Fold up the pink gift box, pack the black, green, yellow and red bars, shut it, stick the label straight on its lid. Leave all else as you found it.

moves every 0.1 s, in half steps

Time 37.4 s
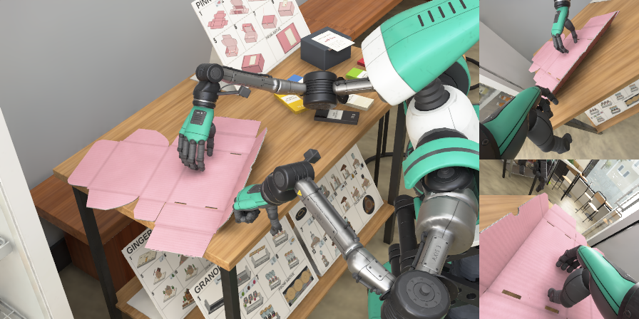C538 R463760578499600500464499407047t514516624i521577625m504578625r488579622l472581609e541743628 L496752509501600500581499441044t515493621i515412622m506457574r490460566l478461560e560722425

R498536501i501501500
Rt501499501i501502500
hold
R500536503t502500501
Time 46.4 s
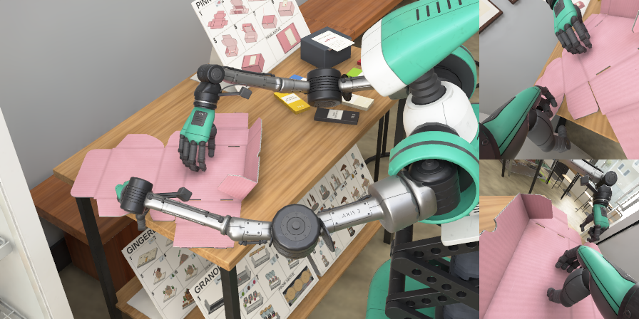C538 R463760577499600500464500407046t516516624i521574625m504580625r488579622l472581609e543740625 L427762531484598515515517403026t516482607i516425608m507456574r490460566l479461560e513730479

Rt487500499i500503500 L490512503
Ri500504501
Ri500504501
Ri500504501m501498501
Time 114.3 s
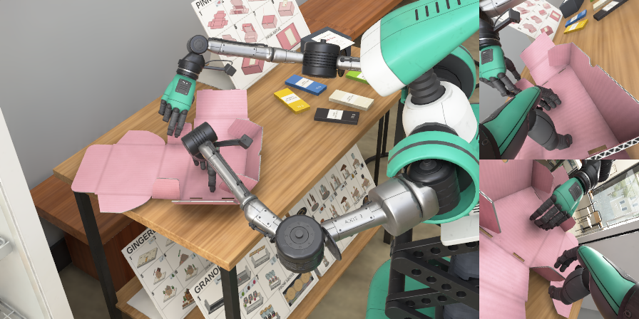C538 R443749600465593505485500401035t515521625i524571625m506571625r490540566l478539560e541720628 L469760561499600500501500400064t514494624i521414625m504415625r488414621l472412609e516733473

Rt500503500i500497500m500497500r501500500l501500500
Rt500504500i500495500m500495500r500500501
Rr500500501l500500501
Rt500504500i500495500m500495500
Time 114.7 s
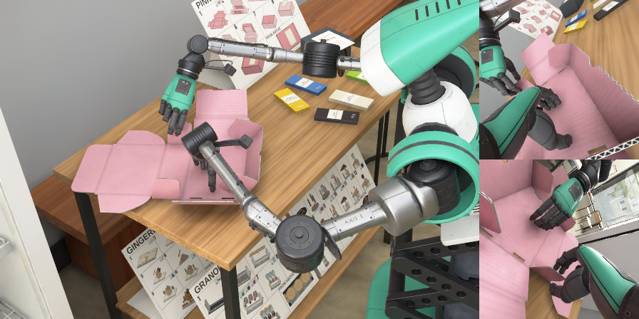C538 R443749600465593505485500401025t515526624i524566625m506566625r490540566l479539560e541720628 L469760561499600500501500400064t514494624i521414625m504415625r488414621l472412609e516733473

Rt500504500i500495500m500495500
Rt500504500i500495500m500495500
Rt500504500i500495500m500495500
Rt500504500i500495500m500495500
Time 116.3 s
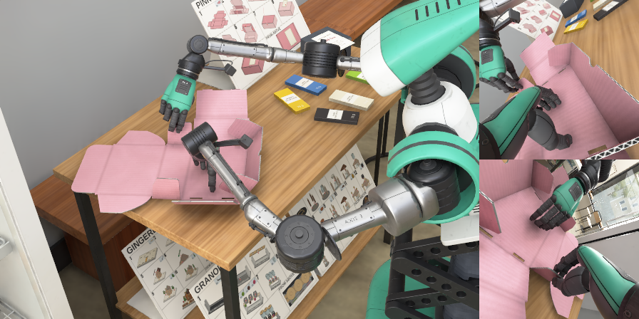C538 R443749600465594505485500401000t515538624i523552625m505552625r490540561l479539555e541720628 L469760561499600500501500400064t514494624i521414625m504415625r488414621l472412609e516733473

Rt502513495m500493496r500500497l500500498
R496504501500500500500
R516494500501500504500r500501497l500501498e519512549
R537484498502502509500
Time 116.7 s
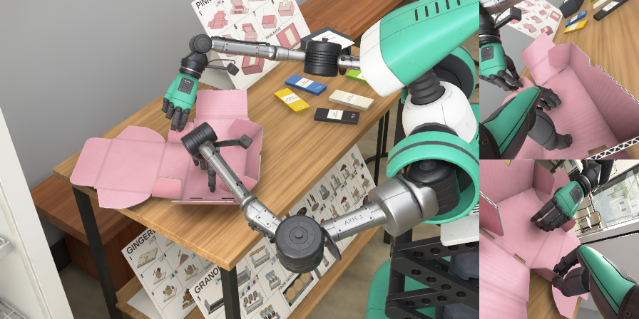C538 R446747600462592506485500401000t515538624i523552626m506552625r490540558l479540553e542721632 L469760561499600500500500400064t514494624i521414625m504415625r488414621l472412609e516733473

R552488497503502513500
R557498495502500516500r500501499l500501499
R559508494504500517500
R559520494502500516500
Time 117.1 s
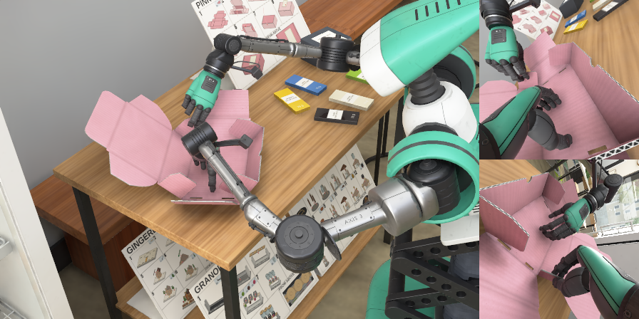C538 R458746599450586508484501401000t513538624i523551625m506552624r490541557l478541552e553728650 L469760561499600500500500400064t514494624i522414625m504415625r488414621l472412609e516733473

R552530494501500514500t504514495m500494498r499501499l500501499
R539532497502498512500
R506516501500500500500e509498511
R471498502497500487500
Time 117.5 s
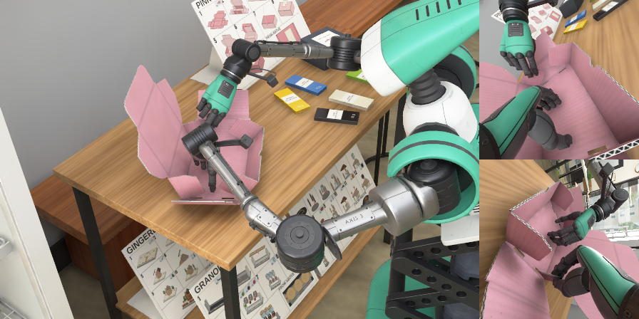C538 R463748599445583509485500401000t513538624i523550625m507552625r490542556l478542551e561732657 L469760561499600500500500400064t513494624i521414625m504415625r488414621l472412609e516733473

R454490503498500481500
R451492503498500481500
R451496503498500484500t506515495i499496498m499493496r500501500
R454498503499500486500
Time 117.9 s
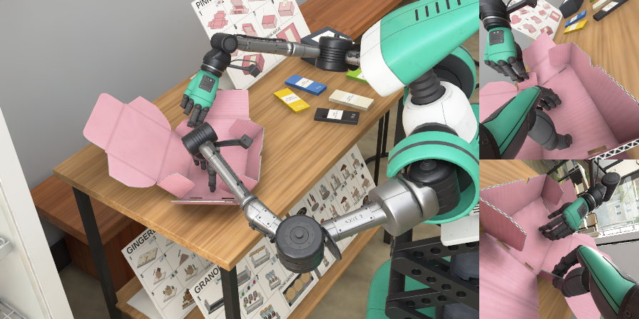C538 R455746600456589507485500401000t514538624i523551625m507552625r490542556l478542551e552727648 L469760561499600500500500400064t514494624i521414625m504415625r488414621l472412609e516733473

R470502501498500491500
hold
R494502502
hold
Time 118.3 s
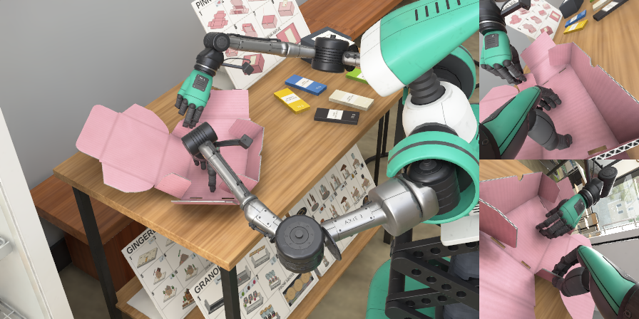C538 R453745600458591506485500401000t515538624i523551625m507553625r490543556l478542551e549725644 L469760561499600500500500400064t514494624i521414625m504415625r488414621l472412609e516733473

hold
Rt503510497i499496499m499494497
Rt501503499i500499500m500498499
Rt500499500i500501500m500501500
Rt500499500m500501500
Rt500499500i500502500m500502500
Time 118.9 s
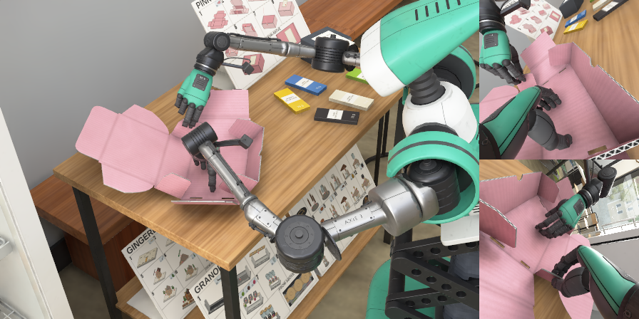C538 R453745600458590506485500401002t515536624i523553625m507554626r490543556l478542551e549725644 L469760561499600500500500400064t514494624i521414625m504415625r488414621l472412609e516733473

Rt500498500i500503500m500502500
Rt500495500i500507500m500507500r500499501l500499501
Rt500490500i500513500m500512500r500499502
Rt500489500i500514500m500513500r500498506l500499504
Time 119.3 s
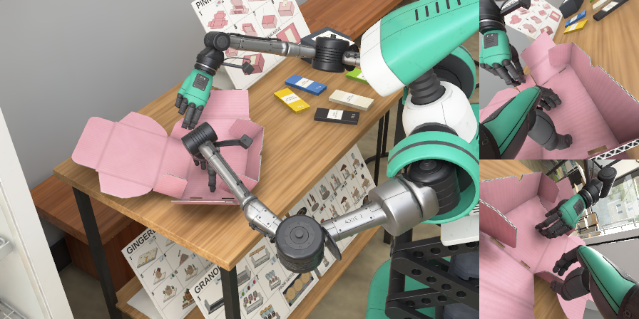C538 R453745600458590506485500401020t515529624i523563625m507564626r490542557l478541552e549725644 L469760561499600500500500400064t514494624i521414625m504415625r488414621l472412609e516733473

Rt500493500r500499504l501498506
hold
Rr500498503l500500503
Rl500500502
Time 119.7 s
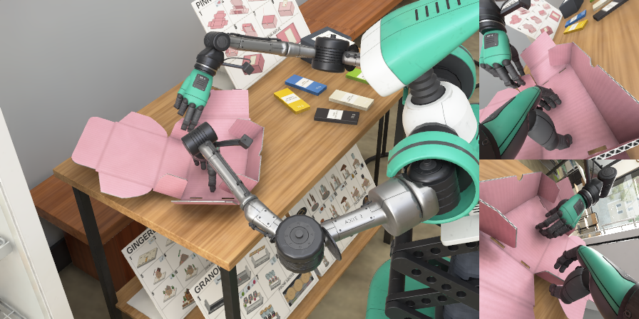C538 R453745600458590506485500401031t515524624i523570625m507570626r490539563l478540558e549725644 L469760561499600500500500400064t514494624i521414625m504415625r488414621l472412609e516733473

Rr500499503
R494504499t500498500i500502500m500502500l501500501
R494490499t500497500i500503500m500503500r500501501l501500501
R494474499i500502500m500502500r500501501
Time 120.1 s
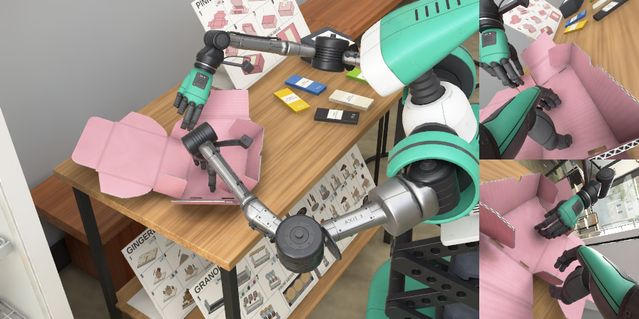C538 R453744600458590506485500401034t515522624i523572625m507572626r490539565l479540559e548724644 L469760561499600500500500400064t514494624i521414625m504415625r488414621l472412609e516733473

R494466499t500496500i500504500m500504500r500501501
R494466499t500498500i500502500m499502499
R494468499t500494500i500505500m499505499
R496468501t500498500i500501500m500502500
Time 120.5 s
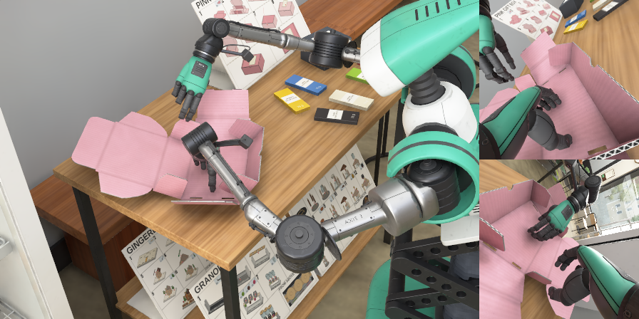C538 R453735600458590506485500401044t514517624i523576625m506576625r490540566l479540559e547720643 L469760561499600500500500400064t514494624i521414625m504415625r488414621l472412609e516733473

R497472502498504497500t501494500i500505500m500505500
R497476502495510494500t501498500i500502500m500502500
R497484502493520491500t500495500i500505500m500505500
R497490502488528489500t500498500i500502500m500502500
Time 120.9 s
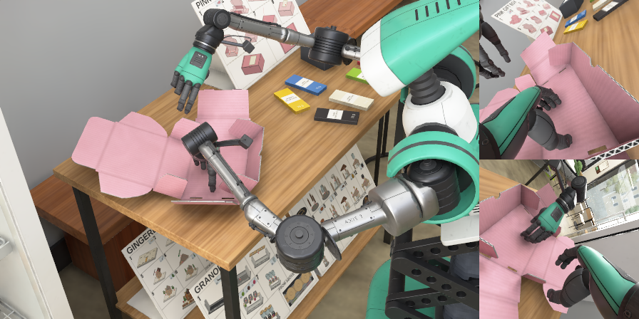C538 R454729600463592507475497403053t515513624i523580625m506581625r490540566l479540559e547717642 L469760561499600500500500400064t514494624i521414625m504415625r488414621l472412609e516733473

R498492504484530487500t500496500i500504500m500504500e508492514
R497492505484532487500t500498500i500502500m500502500
R497492505484532487500t500496500i500504500m500503500
R498494504484530487500t500498500i500502500
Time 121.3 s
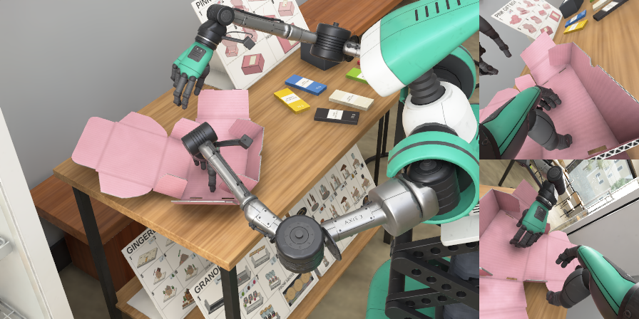C538 R455726601473596503452489413059t515510625i524584625m506584625r490540566l479540559e549716645 L469760561499600500500500400064t514494624i521414625m504415625r488414621l472412609e515733473

R499494506484530487500t500497500i500503500m500503500
R498494504486532486500
R499494506486532486500t500497500i500503500m500503500
R499492506484530487500t500497500
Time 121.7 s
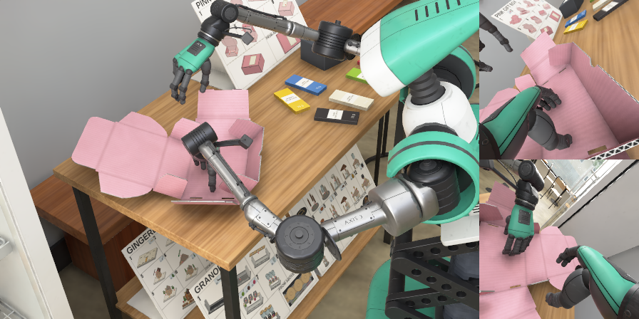C538 R457724602482598498432486428065t515507625i524587625m506587625r490540566l479540559e550715647 L469760561499600500500500400064t514494624i521414625m504415625r488414621l472412609e516733473

R498492507484530487500t500497500i500503500m500503500
R499494506486530486500t500497500
R499494506486532486500t500497500i500503500m500503500
R498494507486530488500
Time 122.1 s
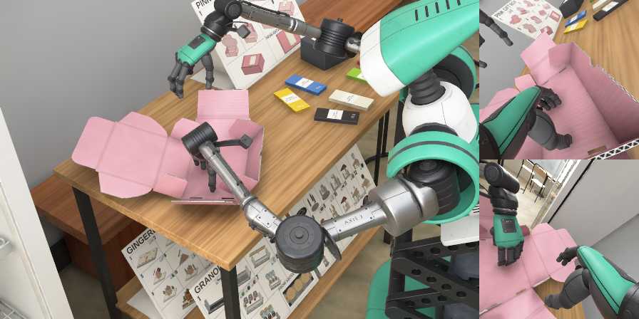C538 R458721603490599490416486447072t515503625i524590626m506590625r490540566l479540559e551714648 L469760561499600500500500400064t514494624i521414625m504415625r488414621l472412609e515733473

R495498504491518492500i500501500m500501500
hold
hold
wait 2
Rt500495500i500506499m500503500r500500501
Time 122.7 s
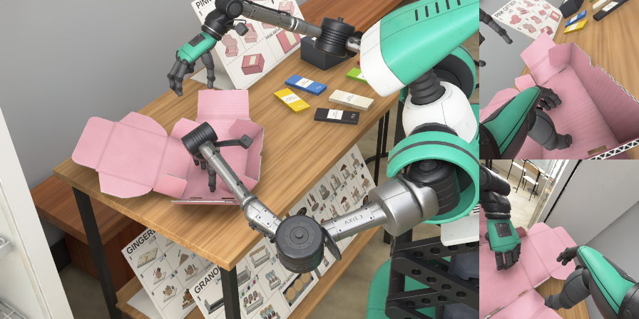C538 R458720603492599488413487452073t515503625i524591626m506591625r490540566l479540559e552714649 L469760561499600500500500400064t514494624i521414625m504415625r488414621l472412609e515733473

Rt499483497i499520494m500513497r499502516l501498505
Rt499472491i498529488m499524492r497525542l499506529
Rt501471486i498527486m498531487r496566544l494540545
Rt501478485i498518489m498522489r498583519l488577524
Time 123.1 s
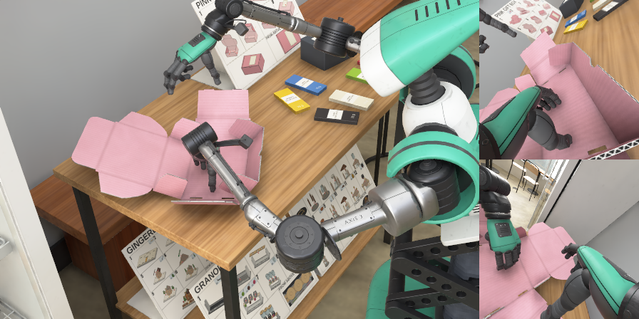C538 R458720603492599488414487452096t514475617i522619614m505615618r487566610l477548593e552714649 L469760561499600500500500400064t514494624i521414625m504415625r488414621l472412609e515733473

Rt500489490i499510492m499513492r500564495l492576492
Rt500496495i500505496m499507495l495544479
Rt500499498r501509495l501514487
R494506499499502498500t501500500i500500501m500501499l501504496
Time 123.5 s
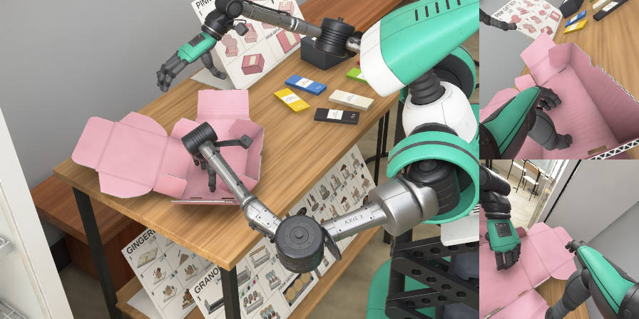C538 R458720603492599488414487452096t515464606i521630607m504630609r487630605l469623586e552714649 L469760561499600500500500400064t514494624i521414625m504415625r488414621l472412609e515733473

R492510496495514494500
R489512493490524488500i500499500r500499501l500501498e499492498
R488512489486528483500t499501501i500499501m500499501
R488512489485530484500i500499501r500498502l500499501
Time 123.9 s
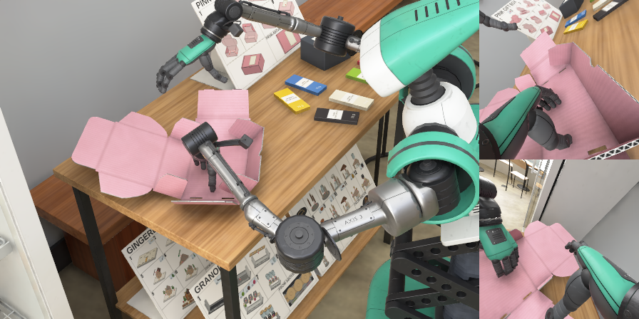C538 R458722601497598482407491465096t516464607i521629608m504629609r488630606l470624585e551713648 L469760561499600500500500400064t514494624i521414625m504415625r488414621l472412609e515733473

R488514489485530484500t500503502i500498501r500499501l500500501
R488516489486530483500t500502501i500498501m500498501r500498501
R488514492488530484500t500502501i500498501m500499500l501499501
R490514490488530484500i500499501m500498502r500499501l501499502
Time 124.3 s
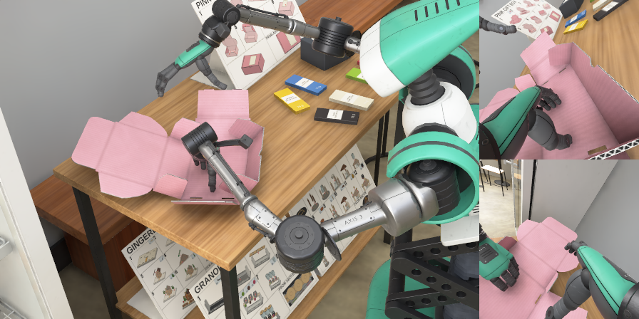C538 R457723598503596472401499488096t515467609i521626609m504628610r488628607l470623586e550713646 L469760561499600500500500400064t514494624i521414625m504415625r488414621l472412609e515733473

R490514490486530483500t500501501m500500501r500499501
R488514489486530483500t500505504i500498502m500499501r500499501l500499502
R488514489486530483500t500500501i500501500r500499501
R490514490486530486500t500503502i500498501m500497501r500498501l500499501
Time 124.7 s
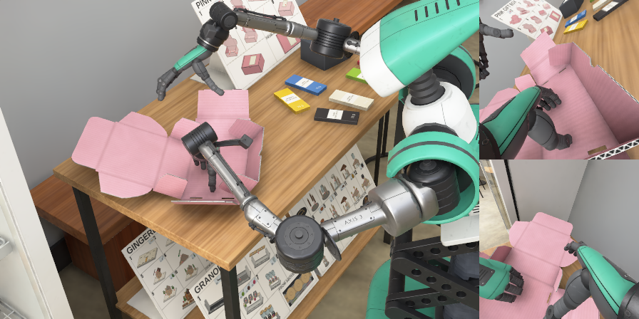C538 R456725596506592461401511510096t515470611i521625611m504627611r488627608l470621588e548712644 L469760561499600500500500400064t514494624i521414625m504415625r488414621l472412609e515733473

R491516492486530486500t500498500i500499501m500498502r500499501
R491518492486530483500t500501500i500498501m500501500r500499501e497494493
R491520492486528483500t500506503i500496502m500499500
R489524493489524486500t500501500i500499500m499500500
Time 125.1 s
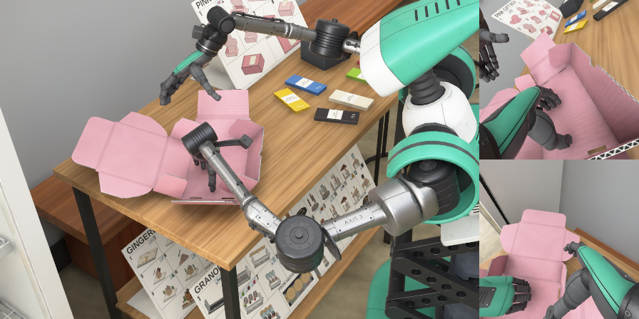C538 R456727594507587452407523528096t515470611i521624612m504626612r488625609l470621588e548712643 L469760561499600500500500400064t514494624i521414625m504415625r488414621l472412609e515733473

R489546496494516492500t500504503i500498501m500498501
R489568496498506497500t500508505i500496503m500497502
R489582499t500512507i500494504m500496502
R489578499t500494497i500503499m500501501
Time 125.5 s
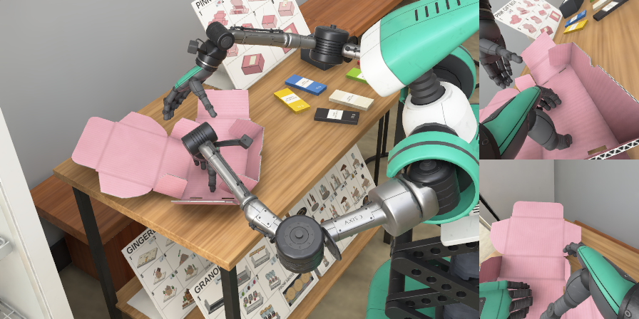C538 R455739592506585447411528535096t515480618i521618615m504622614r488625609l470621589e548718643 L469760561499600500500500400064t514494624i521414625m504415625r488414621l472412609e515733473

R492550499m500502500
R493520501
R494506502
hold
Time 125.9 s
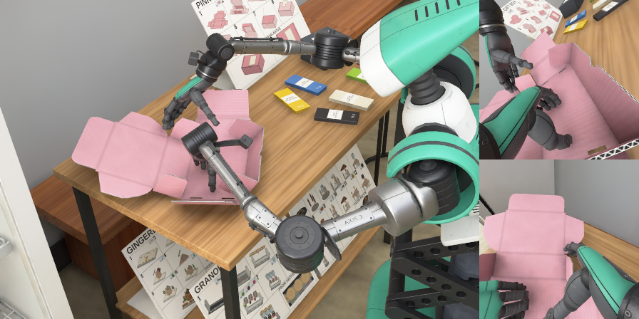C538 R454745592506585447411528535096t515470613i521623613m504624614r488625609l470621589e548721644 L469760561499600500500500400064t514494624i521414625m504415625r488414621l472412609e515733473

R497506500
R510508500498500494500
R523510500497500490500
R532506498499500496500e518500526
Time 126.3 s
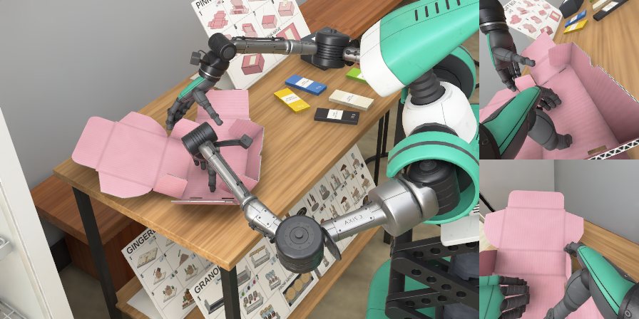C538 R457745592508584446412531535096t515470613i521623613m504625613r488625609l470621589e549721646 L469760561499600500500500400064t514494624i521414625m504415625r488414621l472412609e515733473

R539500494501498502500
R545496495502498506500
R545498495502500506500
R545500495504500505500i498497501
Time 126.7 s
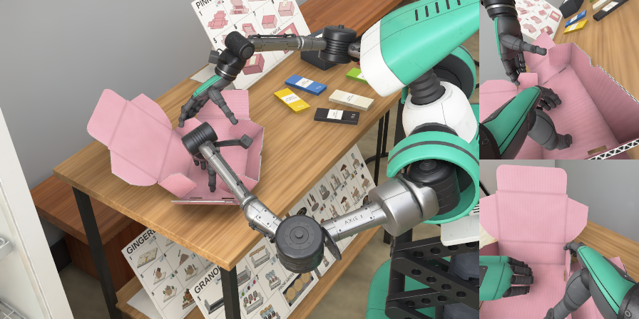C538 R467743591504585448410526535096t515470613i523626611m503626613r488625609l470621589e555722653 L469760561499600500500500400064t514494624i521414625m504415625r488414621l472412609e515733473

R545504495504500505500i497497501m501497501
R543510496502500506500
R540514496501500504500i497499501m502496502
R536518497502500503500i496499501m502494502e529502523
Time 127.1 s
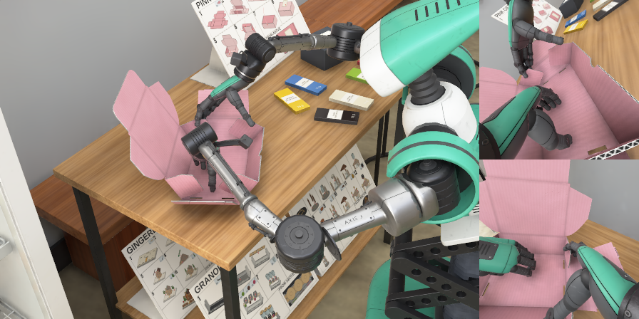C538 R477744591499586450409520536096t515469612i523623613m503627612r488625609l470621589e562724660 L469760561499600500500500400064t514494624i521414625m504415625r488414621l472412609e515733473

R529520498502500503500
R516516498i496500500m503493503
Ri496501499
Rm503493503
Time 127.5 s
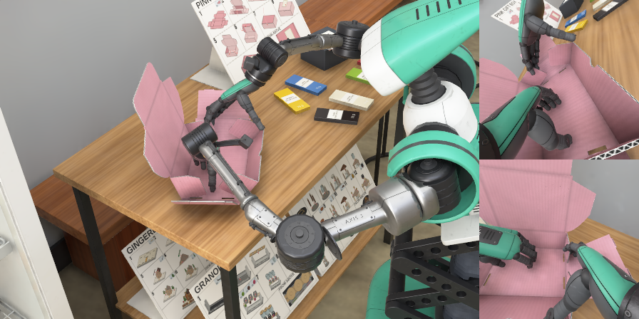C538 R482746590497587451408517536096t515470612i522622614m503627612r488625609l470621589e565724662 L469760561499600500500500400064t514494624i521414625m504415625r488414621l472412609e516733473

Ri495502498m503492503
R497510500500500500500
R509530498503500510500m504491504
R521548494507504518500i495503498
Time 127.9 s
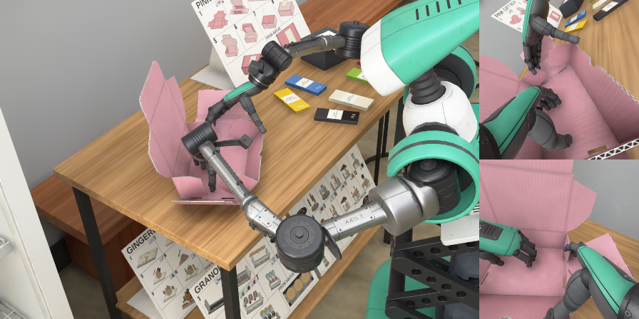C538 R484749590491588453407510537096t515470612i522622613m503627612r488625609l470621589e567725664 L469760561499600500500500400064t514494624i521414625m504415625r488414621l472412609e516733473

R513540487506516513500m504490504
R493522482500526503500i494504497
R484512480498532497500m504489505
R482510481498534497500i494505497m504488505
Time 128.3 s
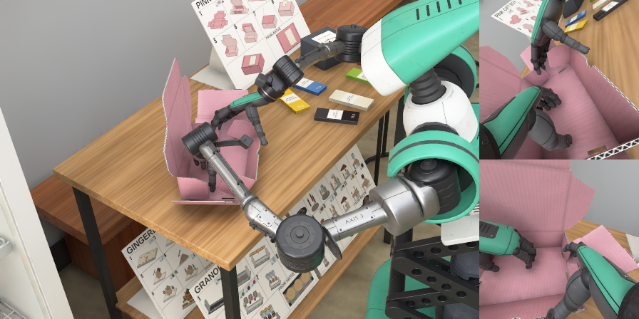C538 R484752587479588457416505553096t514469612i522621614m504627612r488625609l470621589e566727662 L469760561499600500500500400064t513494624i521414625m504415625r488414621l472412609e516733473

R479510481498534497500i494505496e458494467
R478508479499534496500i494506496m504487505
R477508480498536494500m504486505
R476506483496534495500t502501500i494507495
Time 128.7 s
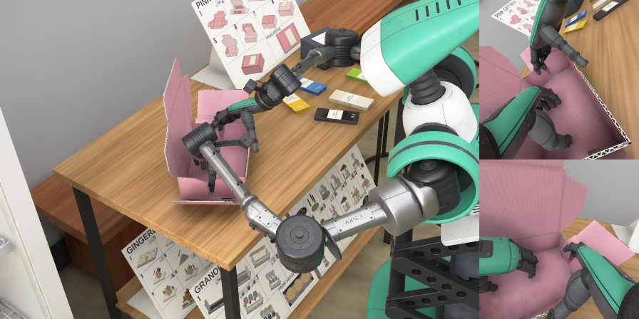C538 R481751583472588462429507570096t514469612i521621614m504627612r488625609l470621589e557726655 L469760561499600500500500400064t513494624i521414625m504415625r488414621l472412609e516733473

R481506489496522495500i494508494m504485505
Rm504484505
Rt502501501i494509493
Ri494510493m504483505
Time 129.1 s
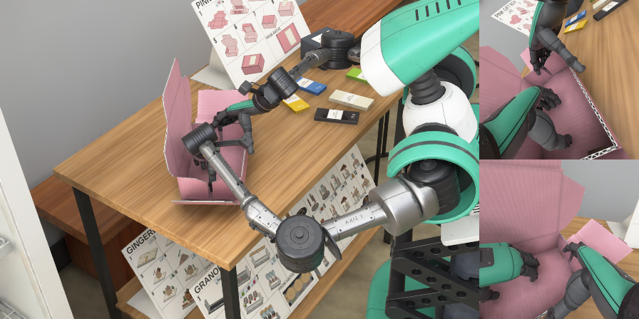C538 R480751582469588464435508576096t515469612i521620614m504627612r488625609l470621589e554726652 L469760561499600500500500400064t513494624i521414625m504415625r488414621l472412609e516733473

Rt502501501i494511492m504482505 L496538495
L495504497t502498501i500500501
Ri494511492m504481506 L495464497t502500501i500499501m500499501r500499500l500499500
Rt502501500i494512491 L496422495503500500500t501502500i500499500m500498500r500498500
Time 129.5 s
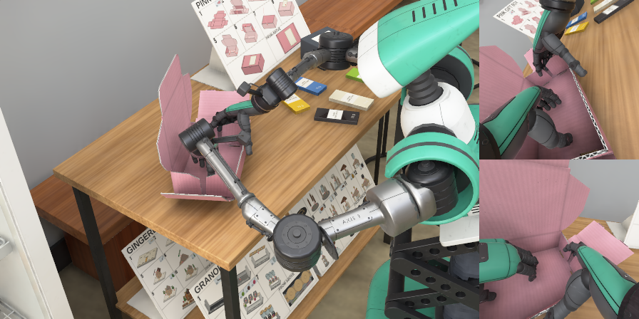C538 R479751582469588465435507576096t516469612i521622613m504627612r488625609l470621589e554726651 L469755560500600500500500400064t515493625i521413626m504414625r488413621l472411609e515732474

Rm504480506 L501400492505498503500t500503500i500497500m500497500r500497500l501498500
L505404478512496508500l500498499e507468474
Rt499500500i497506496m503490503r500498502l501499501 L506414462520494515500t500503500i500497500m500497500r500497500l500497499e519480447
Rt499503502i499499501m501500500r500494505l501495505 L506428447524492517500
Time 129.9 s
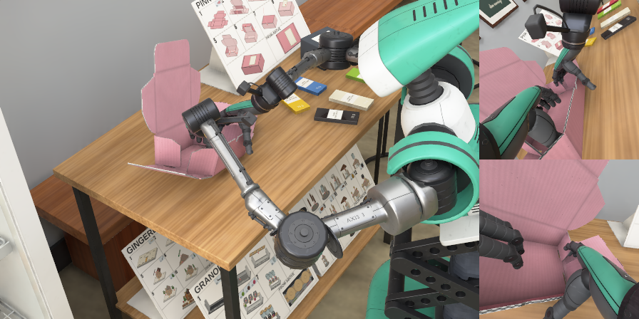C538 R479751582470588464435509575096t517467610i523625611m504621615r488624611l471620589e554725651 L469735555492599510503511401069t515494625i521410626m504410625r488410621l473410609e516726469

Rt498506504i498497502m500502500 L502442435525492516500t500505499i500498500r500498500
Ri498497502m500501500 L500466426520494512500t500504499l500498499
Ri497497501m501497501 L495488417515494509500t500503499m500499500r500499500
Rt501502501m501497501r500499501l500499501 L492506409511496507500
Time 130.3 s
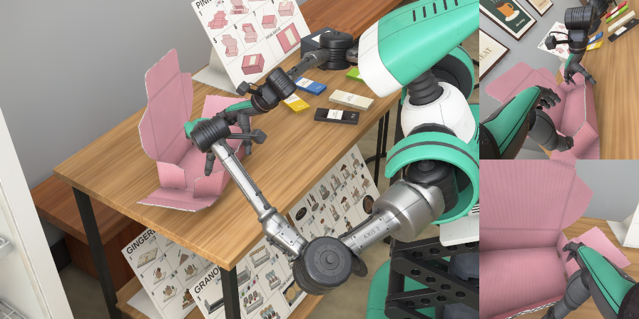C538 R479751582469588464436508576096t515473614i523621614m503624613r488619614l471616593e554726651 L469728539482596523507525403075t515499624i521409626m504409625r488408621l473409609e525727454

Rt501499500i497501500m502497502 L491516405511498507500t500501500i500499500m500498500r500499500l500497499e559504433
Rt500498499i497502499 L489520403511496507500
Rt500497499i497502499 L490520401511496507500i500499500r500498500l499496499
Rt500498499 L489522403511496507500
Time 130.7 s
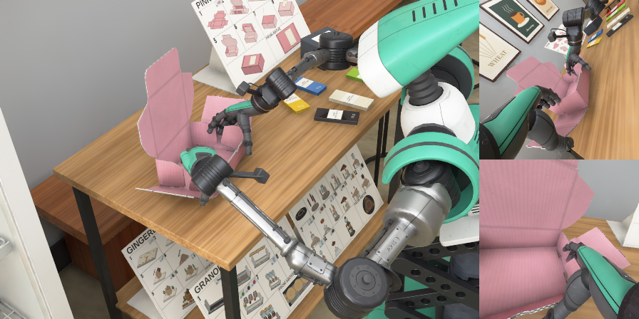C538 R479752582469588464436508576096t515471613i523622613m503625614r488619615l471615594e554726651 L466731518476592531507533406077t514499624i521408626m504407625r488407622l473406608e538728440

Rt500499499i498502499m502498501 L489524403511496507500t500499501i500501500m500501501r500501500l499500500
L490532411508498504500m500501500r500501500
L492544422504500502500t501498500i500502500m500502500r500502500l501500500
L493564447501500502500t501495500i500501500m500501500l500499500
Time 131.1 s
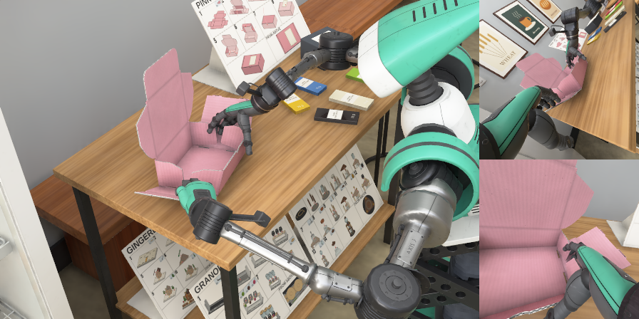C538 R479752582469588464436509576096t515470612i523623613m503626613r488619615l471615594e554726651 L464739501472589536507539408073t515498625i521409626m504408625r488408621l473408608e550725432

L496574470t501488500i500504500m500502500
Ri497501499 L500552487t500501500i499500500m500501500
Li500499500
L500502500
